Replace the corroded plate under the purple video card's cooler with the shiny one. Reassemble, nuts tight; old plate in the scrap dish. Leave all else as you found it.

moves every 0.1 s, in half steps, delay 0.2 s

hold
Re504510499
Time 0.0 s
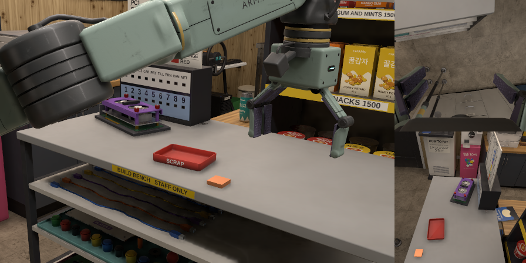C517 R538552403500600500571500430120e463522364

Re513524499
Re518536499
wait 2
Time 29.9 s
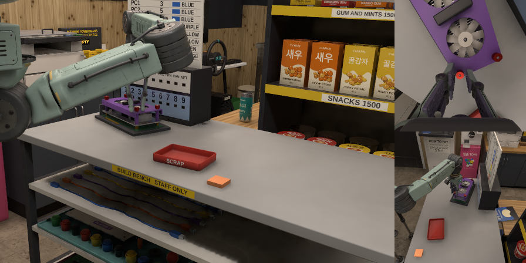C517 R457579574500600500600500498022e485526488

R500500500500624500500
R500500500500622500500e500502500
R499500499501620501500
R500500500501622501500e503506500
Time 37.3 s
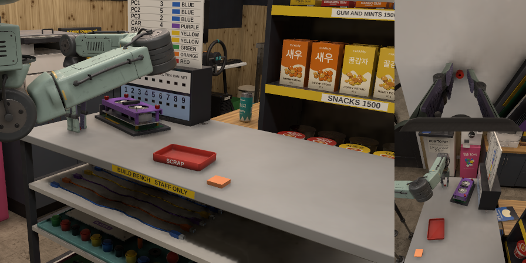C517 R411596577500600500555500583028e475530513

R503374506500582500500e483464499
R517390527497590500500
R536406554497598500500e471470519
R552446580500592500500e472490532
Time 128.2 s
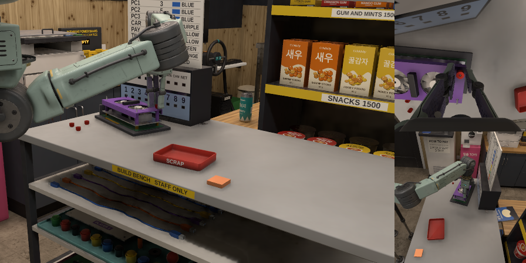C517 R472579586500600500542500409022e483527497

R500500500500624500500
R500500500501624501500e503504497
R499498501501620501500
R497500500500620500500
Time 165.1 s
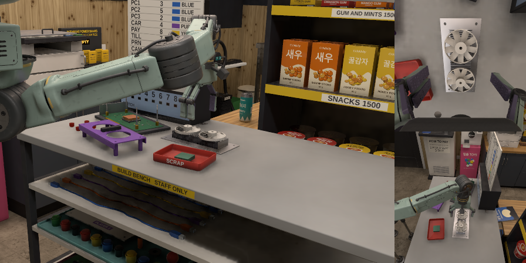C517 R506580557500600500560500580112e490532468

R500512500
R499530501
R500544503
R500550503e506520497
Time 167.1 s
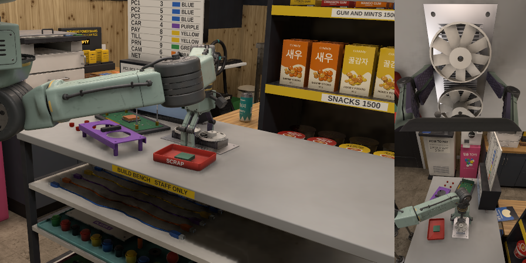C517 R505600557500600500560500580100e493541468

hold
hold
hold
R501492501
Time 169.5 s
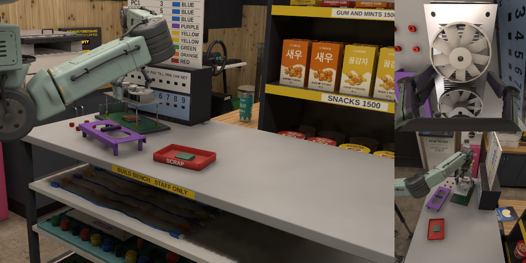C517 R449578599501600500578500563100e473526513

hold
R500500500
R500504500
R501508499
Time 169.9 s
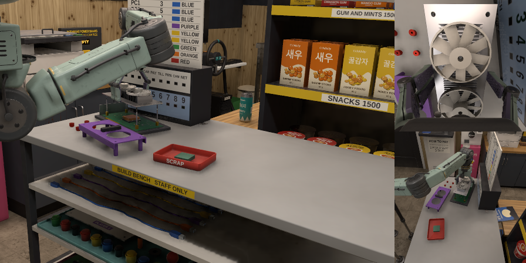C517 R449578599500600500578500563100e474526512

R501510499
R500510500
R500510500
R500504500
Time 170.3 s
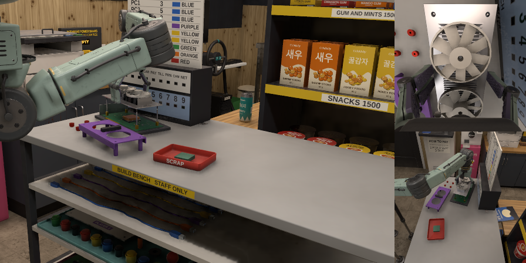C517 R449581599500600500578500563100e474527512

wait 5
R499496499
hold
hold
hold
R500516500
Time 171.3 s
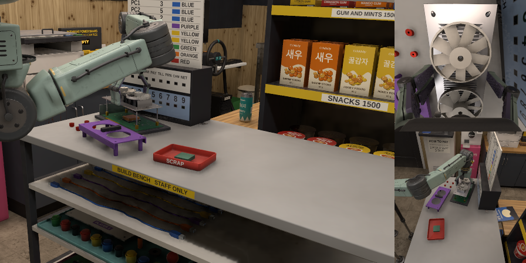C517 R449581599500600500578500563100e474527512

R500534500
R500542500
R500536500e504512502
R499530499e503508500
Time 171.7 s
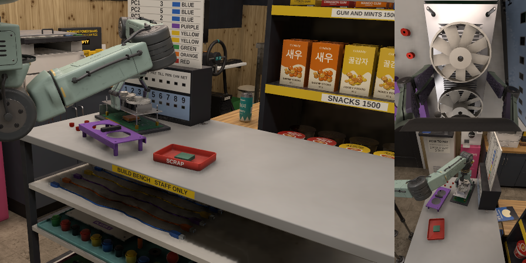C517 R449588599500600500578500563100e476531513

R499522499
R500514500
R500510500500500500512
hold
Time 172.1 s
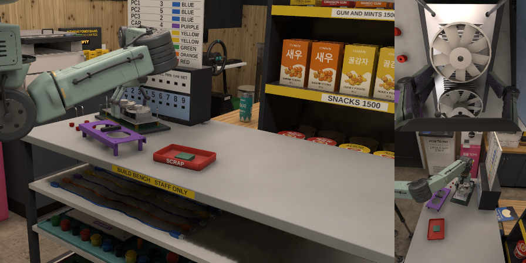C517 R449593599500600500578500562100e476533513

hold
hold
hold
hold
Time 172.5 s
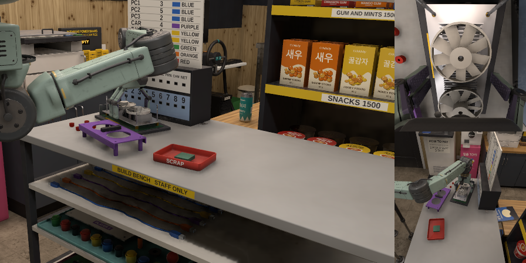C517 R449593599500600500578500562112e476533513

R500446500
R500396494500494500460e485452495
R495386472500460500460e494448479
R493416443500426500460e513468458
R490454413500414500460e532488435
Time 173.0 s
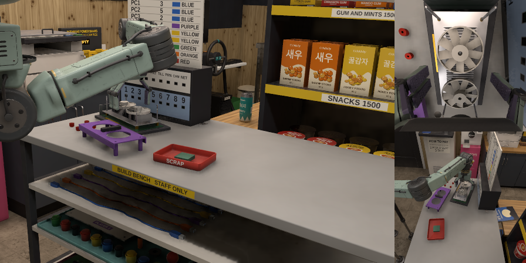C517 R448577597500600500571500571107e475526511

R487484392499418499460e542504419
R484498383499422499460e544512415
R484502383499424501460e540520416
R484504383499422501461e535528418
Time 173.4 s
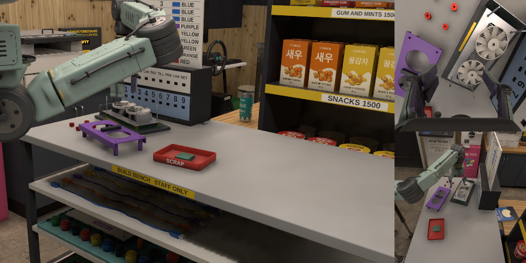C517 R446571576501600501518499598073e483525494

R485508388497422500500e531536425
R486536400497414500500e528546436
R490560427497414500500e520536446
R494550459496440501500e510518466
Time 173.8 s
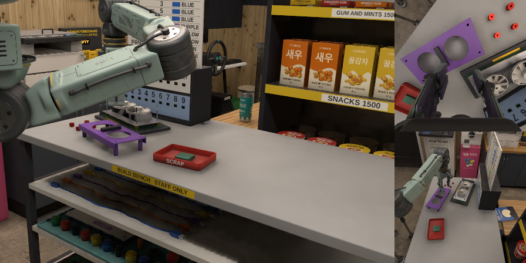C517 R443572555501600502469499595042e489532478

R496518484
hold
R500500500500500500500
hold
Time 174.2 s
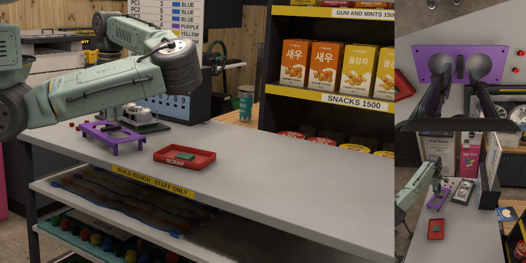C517 R441580548500600500438500579034e491534474

R500504500
R500518500
R500534500
R500536500
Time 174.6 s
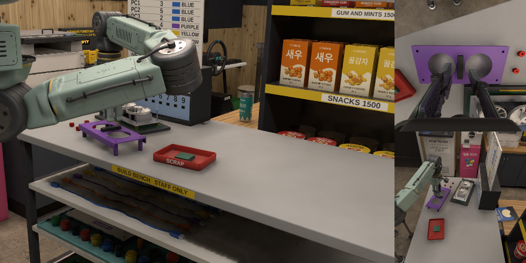C517 R442580548500600500438500578034e491535473

R500528500500500500466
R500516500
R500508500
hold
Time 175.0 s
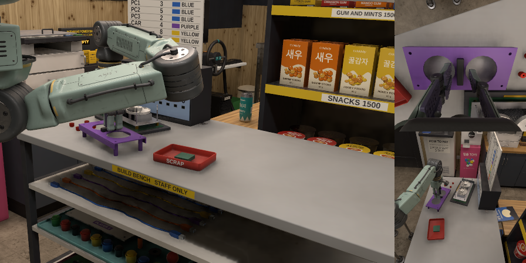C517 R442587548500600500438500578028e492539474

hold
hold
R500486500e497488500
R500468500e496478498
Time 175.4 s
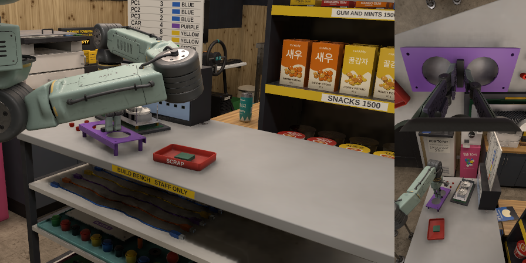C517 R442588548500600500438500578014e492539474

R500440500e492468500
R501416501e489460502
R501404510e485456511
R502410523e484456523
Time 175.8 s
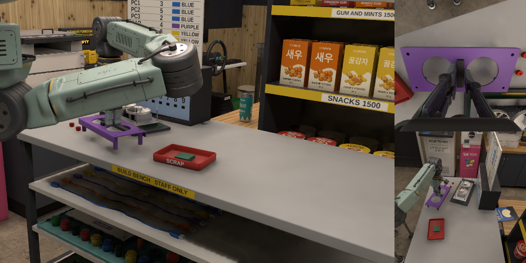C517 R442576548500600500438500578013e490533473

R505434550e481466545
R510464575e479478563
R512488592e479490571
R514496600e476494577
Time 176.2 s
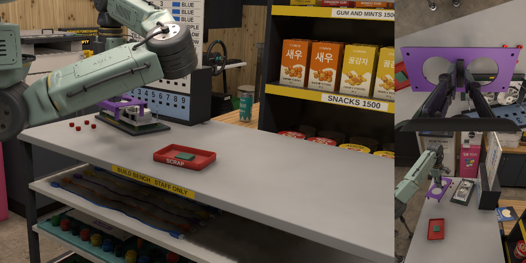C517 R443562557500600500438500578013e486525482

R512500598e475500576
R514502597e472502573
R515502598e466502572
R512504595e464504572
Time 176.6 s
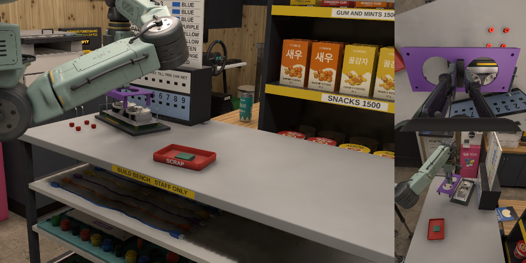C517 R445561576500600499438501578013e480525499

R511518588e465510568
R512530574e473516553
R507524546e483512532
hold
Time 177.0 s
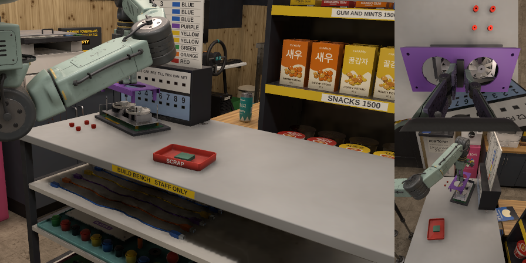C517 R448563595500600499438501578013e473527514

hold
hold
R503502500500498500500
hold
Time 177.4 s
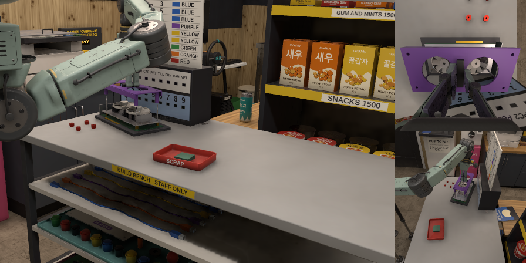C517 R449565599500600500438500578013e473527515

R500502500500500500500
R500504500
R501508501
R501510501
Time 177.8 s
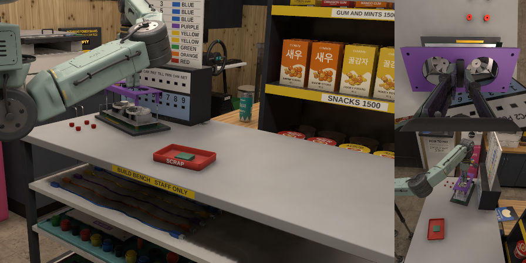C517 R449566599500600500437500578013e473528515

R500512500
R500512500
R500510500
hold
